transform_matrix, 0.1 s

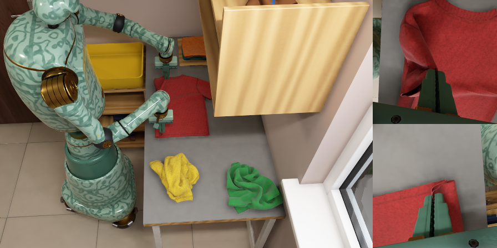R 392 -122 854, -1 0 -100, -99 13 1, 2. L 463 179 905, -1 1 -100, 99 -13 -1, 2. Base. Camera 319 -1159 2193, 11 61 -78, 98 -18 0
right matrix: -0.128 -0.992 -0.009 0.392 -0.992 0.128 0.002 -0.122 -0.001 0.009 -1.000 0.854; gripper: 0.002
left matrix: 0.134 0.991 -0.009 0.463 0.991 -0.134 0.008 0.179 0.007 -0.010 -1.000 0.905; gripper: 0.002
base: 0.000 0.000 0.000

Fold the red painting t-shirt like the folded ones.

right matrix: -0.129 -0.992 -0.006 0.400 -0.992 0.129 0.002 -0.123 -0.001 0.007 -1.000 0.850; gripper: 0.000
left matrix: 0.134 0.991 -0.002 0.484 0.991 -0.134 0.008 0.177 0.008 -0.003 -1.000 0.895; gripper: 0.004
